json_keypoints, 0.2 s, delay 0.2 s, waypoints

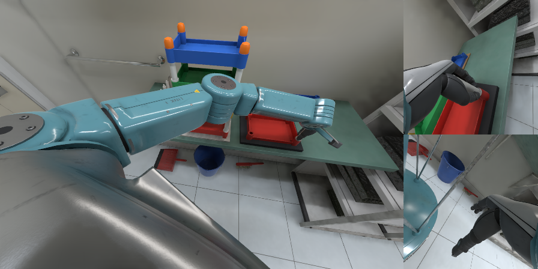R 128 -223 486, 4 -4 -100, 92 38 2, 96, tips 15 -12 123, 21 106 124, 4 106 125. L 642 -75 898, 7 0 -100, -97 22 -7, 9, tips 16 -31 124, 22 -56 125, 5 -55 125. Base. Head 38 53. Camera 128 46 1344, 47 37 -80, 62 -79 0
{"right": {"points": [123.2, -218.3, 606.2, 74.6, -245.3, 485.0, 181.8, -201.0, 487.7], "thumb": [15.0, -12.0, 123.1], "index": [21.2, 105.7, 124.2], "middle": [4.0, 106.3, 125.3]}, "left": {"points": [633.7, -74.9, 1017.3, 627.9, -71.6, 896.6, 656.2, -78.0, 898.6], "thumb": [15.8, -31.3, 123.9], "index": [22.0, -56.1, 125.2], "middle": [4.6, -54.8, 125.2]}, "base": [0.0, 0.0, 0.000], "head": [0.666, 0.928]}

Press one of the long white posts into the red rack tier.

{"right": {"points": [124.3, -218.7, 605.8, 75.0, -245.3, 484.9, 182.1, -200.8, 487.1], "index": [21.2, 105.6, 124.3]}, "left": {"points": [631.6, -72.5, 1000.0, 629.3, -69.9, 879.6, 648.7, -74.3, 880.8], "thumb": [16.5, -44.7, 120.0], "index": [20.8, -47.4, 122.3], "middle": [4.4, -51.8, 123.0]}, "base": [0.3, -0.3, 0.000]}
